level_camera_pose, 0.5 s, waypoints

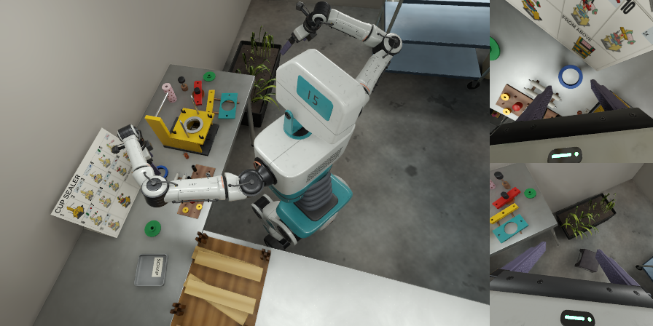R 148 925 1097, -31 87 39, 78 0 62, 128. L -532 1109 583, 0 100 0, -49 0 87, 97. Base. Camera 1209, -8 89 46, 100 9 0
R537731524469587539578500562128 L367777396500600500451500587097 B500500500

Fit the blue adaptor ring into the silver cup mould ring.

L366789394500600500451500587097
